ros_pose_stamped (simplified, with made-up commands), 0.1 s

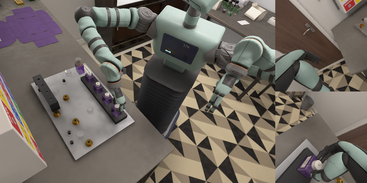R 504 -114 91, 4 -18 -98, 42 89 -15, 28, tips 12 19 105, 20 59 106, 6 59 105. L 413 227 311, 0 0 -100, -100 0 0, 81, tips 13 10 103, 18 -89 104, 3 -90 105. Base. Camera 905 119 784, -60 -22 -77, -49 86 14
right_pose: {position: {x: 0.5040, y: -0.1136, z: 0.0905}, orientation: {x: 0.214, y: 0.973, z: -0.083, w: 0.037}}
right_gripper: {position: 0.0277}
right_thumb: {thumb_x: 0.0125, thumb_y: 0.0187, thumb_z: 0.1050}
right_index: {index_x: 0.0203, index_y: 0.0589, index_z: 0.1055}
right_middle: {middle_x: 0.0057, middle_y: 0.0590, middle_z: 0.1051}
left_pose: {position: {x: 0.4131, y: 0.2275, z: 0.3106}, orientation: {x: 0.707, y: -0.707, z: 0.002, w: 0.000}}
left_gripper: {position: 0.0806}
left_thumb: {thumb_x: 0.0127, thumb_y: 0.0103, thumb_z: 0.1033}
left_index: {index_x: 0.0178, index_y: -0.0891, index_z: 0.1042}
left_middle: {middle_x: 0.0034, middle_y: -0.0896, middle_z: 0.1052}
base: {forward: 0.0000, left: 0.0000, turn_left: 0.000}

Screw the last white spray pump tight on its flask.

right_pose: {position: {x: 0.5043, y: -0.1127, z: 0.0904}, orientation: {x: -0.005, y: 0.996, z: -0.073, w: 0.054}}
right_gripper: {position: 0.0279}
right_thumb: {thumb_x: 0.0127, thumb_y: 0.0180, thumb_z: 0.1050}
right_index: {index_x: 0.0203, index_y: 0.0595, index_z: 0.1055}
right_middle: {middle_x: 0.0057, middle_y: 0.0591, middle_z: 0.1050}
left_pose: {position: {x: 0.4133, y: 0.2276, z: 0.3106}, orientation: {x: 0.707, y: -0.707, z: 0.001, w: 0.000}}
base: {forward: 0.0002, left: 0.0001, turn_left: 0.000}
